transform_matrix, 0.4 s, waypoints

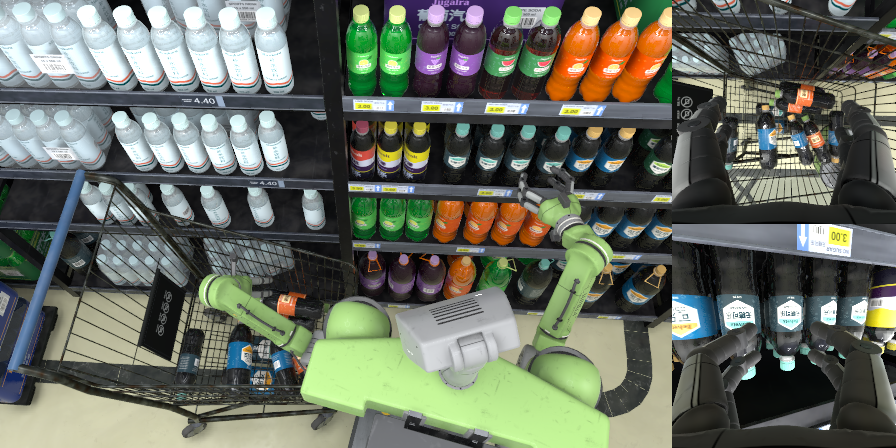R 605 -122 1189, 85 46 -25, -48 88 0, 58, tips 19 -37 147, 18 37 147, -18 37 147, -18 -37 146. L 245 582 912, 42 9 -90, 20 -98 0, 126, tips 18 73 147, 18 -73 147, -18 -73 147, -18 73 147. Base. Camera -250 86 2432, 43 17 -88, 27 -96 -5
right matrix: -0.223 -0.479 0.849 0.605 -0.118 0.878 0.465 -0.122 -0.968 0.003 -0.252 1.189; gripper: 0.058; thumb: 0.019 -0.037 0.147; index: 0.018 0.037 0.147; middle: -0.018 0.037 0.147; ring: -0.018 -0.037 0.146
left matrix: 0.886 0.201 0.419 0.245 0.180 -0.980 0.089 0.582 0.428 -0.003 -0.904 0.912; gripper: 0.126; thumb: 0.018 0.073 0.147; index: 0.018 -0.073 0.147; middle: -0.018 -0.073 0.147; ring: -0.018 0.073 0.147
base: 0.000 0.000 0.000

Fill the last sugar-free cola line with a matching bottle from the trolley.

done
